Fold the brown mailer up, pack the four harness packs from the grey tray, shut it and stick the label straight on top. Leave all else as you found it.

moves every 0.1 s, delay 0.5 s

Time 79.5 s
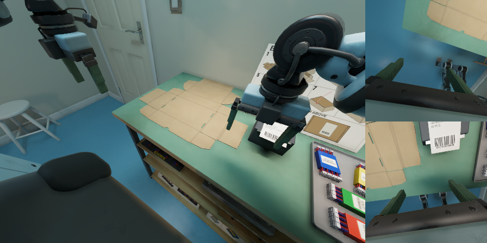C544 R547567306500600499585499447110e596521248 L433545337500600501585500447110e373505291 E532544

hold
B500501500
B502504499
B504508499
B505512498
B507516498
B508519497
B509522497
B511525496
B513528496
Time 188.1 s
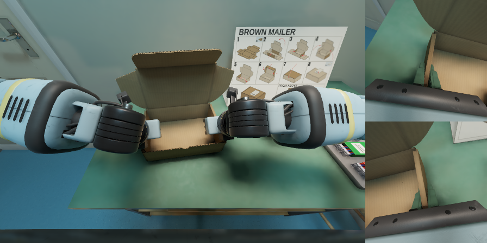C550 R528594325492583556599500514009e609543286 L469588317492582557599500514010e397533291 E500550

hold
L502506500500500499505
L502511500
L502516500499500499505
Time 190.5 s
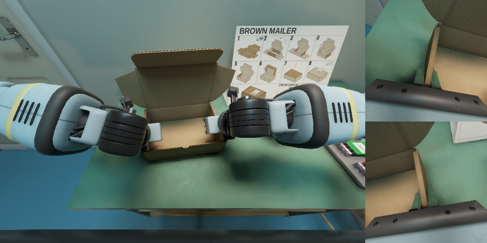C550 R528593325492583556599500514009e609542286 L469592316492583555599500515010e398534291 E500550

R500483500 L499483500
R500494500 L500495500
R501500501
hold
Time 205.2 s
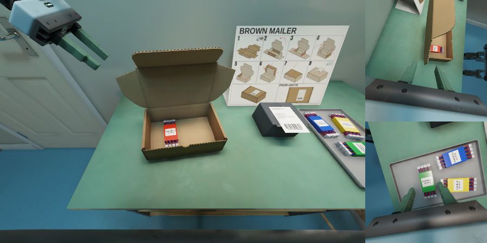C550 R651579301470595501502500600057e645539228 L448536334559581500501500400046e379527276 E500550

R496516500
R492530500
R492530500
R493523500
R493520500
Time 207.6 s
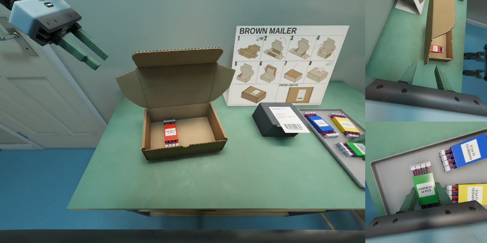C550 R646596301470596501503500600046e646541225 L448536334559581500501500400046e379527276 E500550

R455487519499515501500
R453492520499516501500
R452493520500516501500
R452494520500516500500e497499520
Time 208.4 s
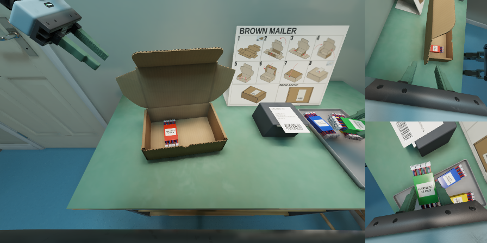C550 R625575310472596508529500596046e645540231 L448536334559581500501500400046e379527276 E500550

R451495515500516500500e487499532
R450496510500515500500e487498529
R449498505500515501500
R450499500500514501500
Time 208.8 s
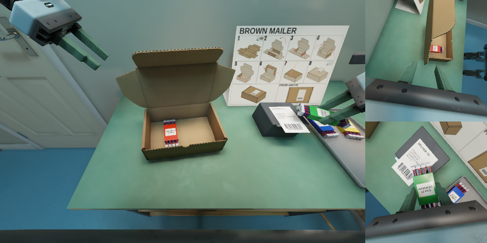C550 R601572320475596516554500584046e642539244 L448536334559581500501500400046e379527276 E500550

R449500496500514500500
R449500494500513500500
R449501493499513500500e474493532
R450501493499513501500
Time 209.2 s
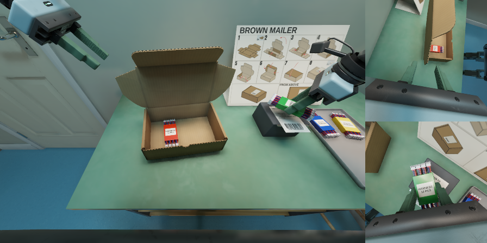C550 R582570326479596521570500571046e637539255 L448535334559581500501500400046e379527276 E500550

R449501493500513501500
R450502493500513500500
R449500493500513500500
R449500493500513500500e455491529
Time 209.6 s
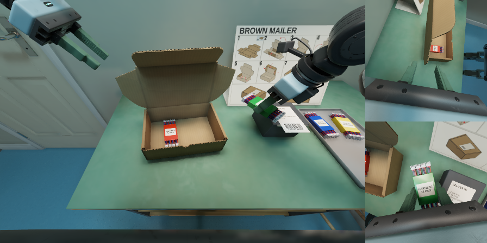C550 R557570324485596525585500553046e626537271 L448536334559581500501500400046e379527276 E500550

R450502493500513500500e454489525
R453508494500512500500
R461512495500510501500
R477510497500506501500
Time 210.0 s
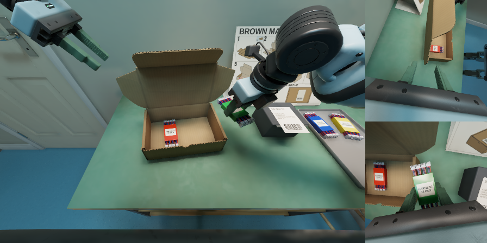C550 R537571322489596527593500538046e614536283 L448536334559581500501500400046e379527276 E500550

R493503499
hold
R501500500
R500504501
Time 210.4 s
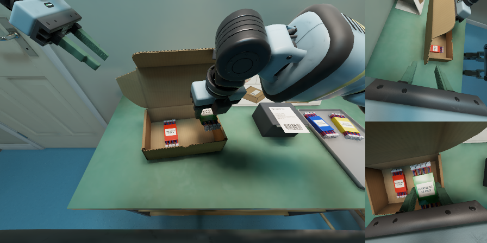C550 R513573319495596529599500517046e590533296 L448536334559581500501500400046e379527276 E500550

R499521504
R499538506
R499539506
R499532505
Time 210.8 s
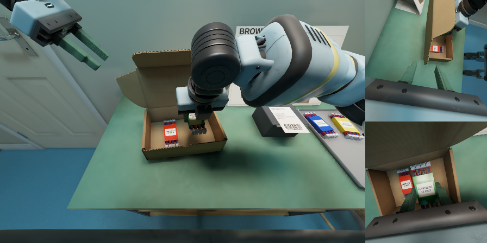C550 R509574318495596529599501514046e588533296 L448536334559581500501500400046e379527276 E500550

R500525503e499511500
R500522502e499507500
R500512502e499504500
Re499501500
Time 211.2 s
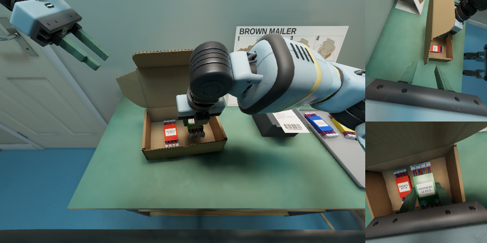C550 R509585320496596529599500514046e588541297 L448536334559581500501500400046e379527276 E500550

hold
hold
R500500500500500500510
R500499500500500500514
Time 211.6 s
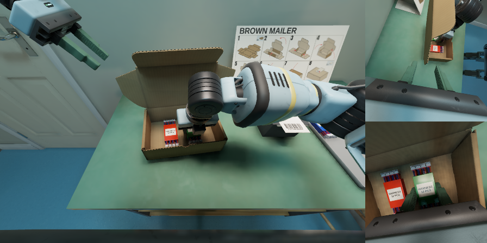C550 R509595321496596529599500514046e588544296 L448536334559581500501500400046e379527276 E500550

hold
R500495499
R501476496
R503456493
R510450493
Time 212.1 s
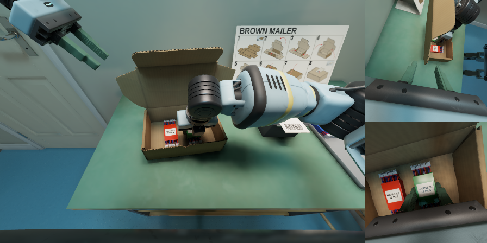C550 R509596321495596529599501514053e588544296 L448536334559581500501500400046e379527276 E500550

R520455494
R535469497
R547483501e540493481
R553493503e547497475
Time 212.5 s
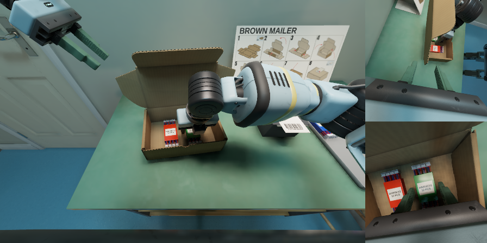C550 R509591320495596529599501514060e588542296 L448536334559581500501500400046e379527276 E500550

R553497503
R554498504
R554498504
R554498503500501500500
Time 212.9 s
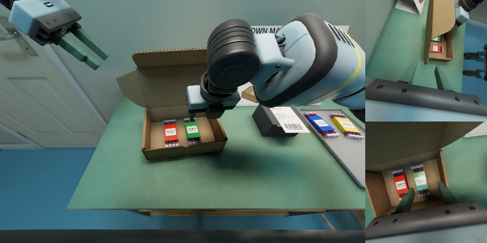C550 R518573318495595529599501514060e596534293 L448536334559581500501500400046e379527276 E500550

R554499503e534502463
R554499503500502499500
R554500502500504500500
R554502501500505500500
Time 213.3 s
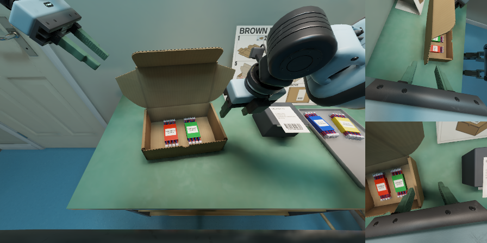C550 R544570320495596529599501514060e620535277 L448536334559581500501500400046e379527276 E500550

R554502500500505500500
R554502500500505500500
R554502500500506500500
R554503500500506499500
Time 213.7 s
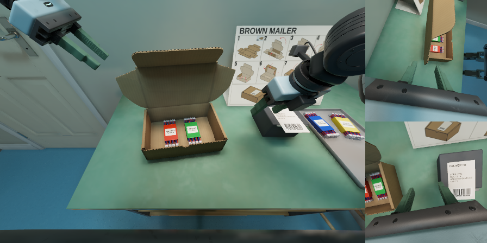C550 R565570321496595529599500512060e631536265 L448536334559581500501500400046e379527276 E500550

R554503501500505499503
R553502501500505500500
R554502500500506500500
R554502500500506500500
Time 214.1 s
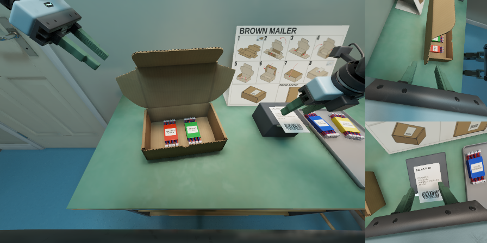C550 R592570321498595530600501504060e641538246 L448536334559581500501500400046e379527276 E500550

R554503500500506500500
R555503500500506499500
R553505501500506499500
R548514502500505500500
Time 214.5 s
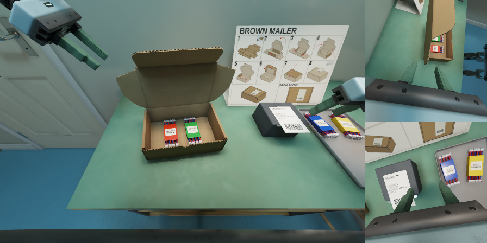C550 R613572321500596529600501497063e644539237 L448536334559581500501500400046e379527276 E500550

R541521502501505500500
R524516501501504499500
R508506500
hold
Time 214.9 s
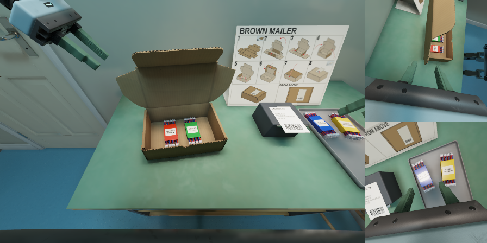C550 R637573321503596529599501488063e645539231 L448536334559581500501500400046e379527276 E500550

R499499500500500500500
R500502502
R502515507
R503529511
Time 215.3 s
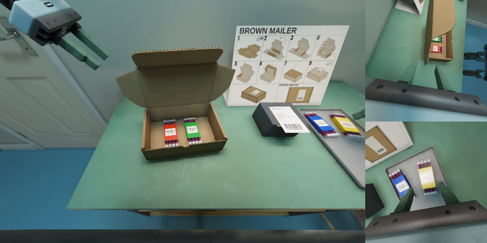C550 R654579321505596529598501481063e645540230 L448536334559581500501500400046e379527276 E500550

R503530510
R502524507
R501519506
R501517505
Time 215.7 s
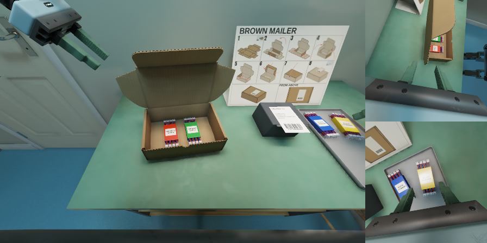C550 R654580322505596529598500481063e645540230 L448536334559581500501500400046e379527276 E500550

R501511504
hold
R500500500
R500500500500500500478
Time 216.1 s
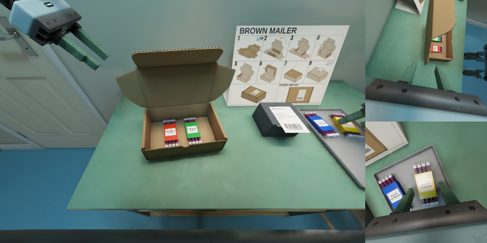C550 R655591325505596529598500481063e645542233 L448536334559581500501500400046e379527276 E500550

hold
hold
hold
hold
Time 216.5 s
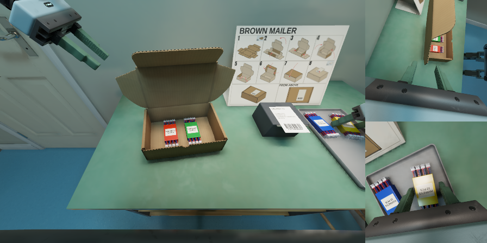C550 R656596327505596529598500481063e644543234 L448536334559581500501500400046e379527276 E500550

hold
R499478499500500500493
R496457499500500500504
R484455499500498500500
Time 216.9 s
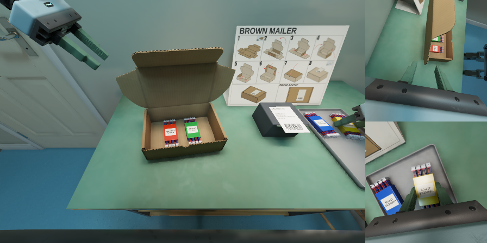C550 R656596327505596529598500481046e644543235 L448536334559581500501500400046e379527276 E500550

R469464500499496500500
R458476500499495500500
R451487500500495500500
R448493500500495500500
R448495500500494500500e498498510
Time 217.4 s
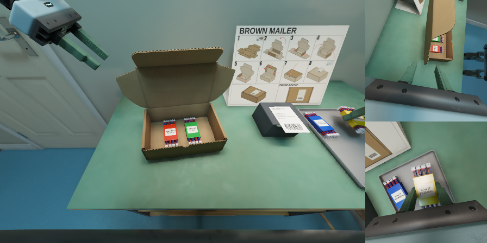C550 R653582327505595529598500482046e644542235 L448536334559581500501500400046e379527276 E500550

R448495501500494501500e496498514
R448494500500494501500e495499517
R448495500499494500500e494500519
R448494500500494500500e491499524
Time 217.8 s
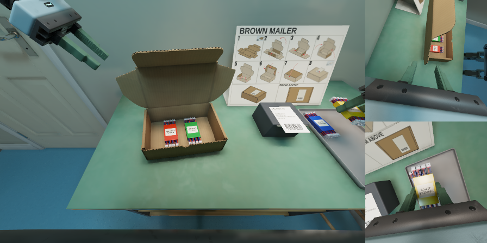C550 R635575327504595529599500488046e644541236 L448536334559581500501500400046e379527276 E500550

R448494500500494500500e490499525
R449495499500495500500e488499527
R448496498500496501500e487500527
R448497498500496501500e484498529
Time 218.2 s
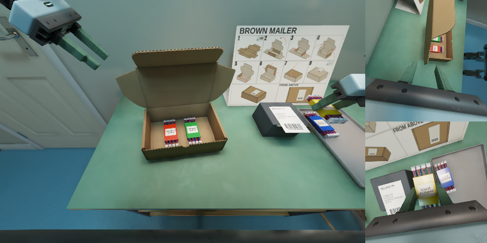C550 R609572327501596529600500498046e642541244 L448536334559581500501500400046e379527276 E500550

R448499496499497500500
R448500495499498500500
R448500494
R449500493500499500500
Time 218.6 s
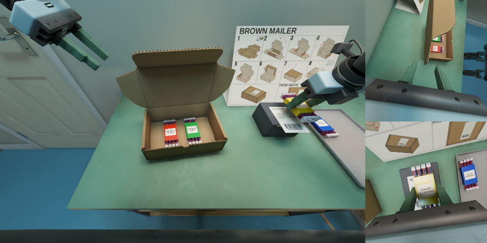C550 R589570327499595530600500505046e638540253 L448536334559581500501500400046e379527276 E500550

R449501493
R449501494500499500500e469496530
R448500494e466493529
R448500493500499500500
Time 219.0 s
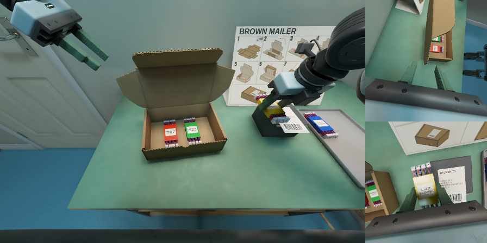C550 R566570325497596529600500509046e630540266 L448536334559581500501500400046e379527276 E500550

R448500493
R449501494500499501500e457496523
R448501493e457485519
R448500493500499500500e456482516
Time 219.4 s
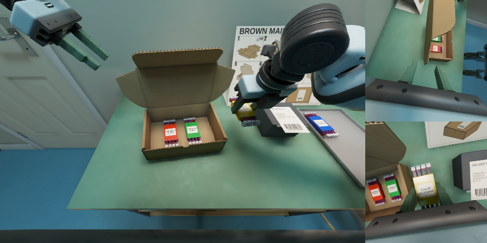C550 R544570322497596529600500510046e617539280 L448536334559581500501500400046e379527276 E500550

R448500493e453489514
R448502494500499501500e452494511
R453508495501499501500e457501508
R460513495e463504505
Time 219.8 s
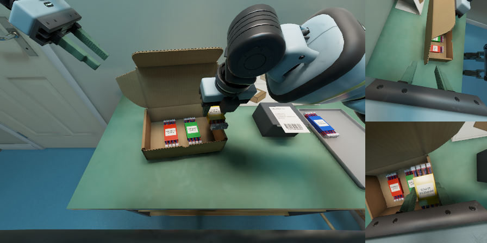C550 R518570319496596529599500511046e594535294 L448535334559581500501500400046e379527276 E500550

R477510496500499500500e478506503
Re492503501
hold
R501499501
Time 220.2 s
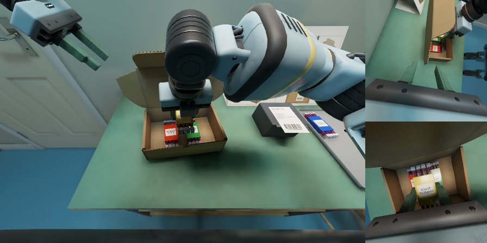C550 R495572316496596529599500512046e574532299 L448536334559581500501500400046e379527276 E500550

hold
hold
R500517504
R500533507
